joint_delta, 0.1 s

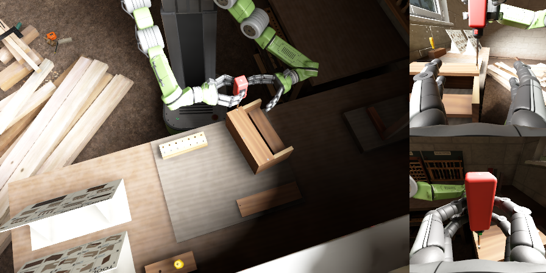R joints -20 -1 47 55 111 -101 42, 453 198 1136, -20 97 -14, 98 20 2, 35, tips 18 -22 144, 18 28 147, -18 28 147, -18 -22 144. L joints 56 -10 51 34 154 -165 56, 407 298 1012, 44 -90 -3, -90 -44 0, 126, tips 18 74 147, 18 -74 147, -18 -74 147, -18 74 147. Torso joints 823. Base. Camera 1091 74 2208, -38 -1 -92, 2 100 -2

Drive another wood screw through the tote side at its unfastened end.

R498507481485491508478485t501536479i500445464m500446465r500548470 L498506494500495506497500t500500500i500500500m500500500r500500500 T499 B500500500
